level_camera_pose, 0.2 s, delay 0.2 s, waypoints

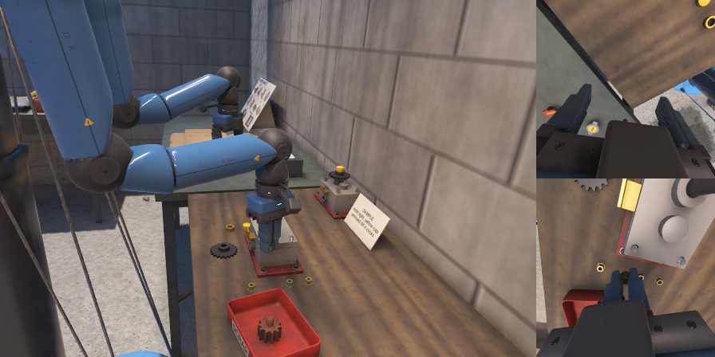R 21 428 708, 0 100 0, 78 0 62, 12. L -113 346 1131, 0 100 0, -53 0 -85, 94. Base. Camera 517, 2 36 93, 100 -4 0
R505607427500600500578500562012 L472587533500600500447500415094 B500500500

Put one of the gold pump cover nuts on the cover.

R504602433500600500501500600000 L472587533500600500446500416094
